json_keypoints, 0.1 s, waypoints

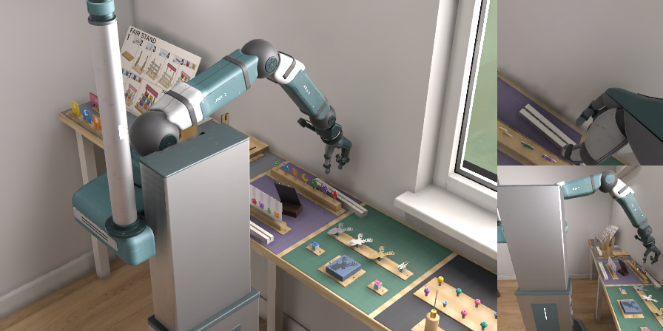R 78 -663 946, 6 13 -99, -8 -99 -14, 23, tips 15 21 125, 16 73 126, 6 43 74. Base. Camera -1251 876 2245, 63 -56 -54, -67 -74 -1
{"arm": {"points": [70.1, -678.7, 1065.1, 79.3, -642.0, 949.3, 75.9, -684.0, 943.5], "thumb": [15.3, 20.7, 124.6], "index": [15.7, 73.4, 125.6], "middle": [6.3, 43.2, 73.9]}, "base": [0.0, 0.0, 0.000]}

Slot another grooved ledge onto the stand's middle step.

{"arm": {"points": [71.0, -678.7, 1065.0, 80.2, -641.9, 949.2, 76.8, -684.1, 943.4], "thumb": [15.5, 20.6, 123.6], "index": [15.7, 73.3, 125.6], "middle": [6.3, 43.7, 73.4]}, "base": [-11.3, 0.0, 0.000]}
